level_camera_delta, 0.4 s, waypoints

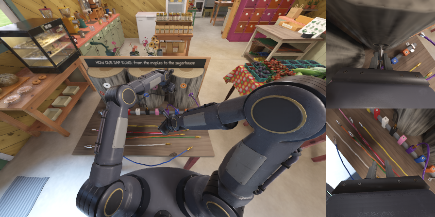R -11 572 347, -40 81 43, 60 -11 79, 23. L 60 566 653, 32 87 37, 76 0 -65, 14. Base. Head 0 50. Camera 773, 0 77 64, 100 0 0

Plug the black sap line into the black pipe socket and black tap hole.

R499500500 L519496519505500497486 B500500501
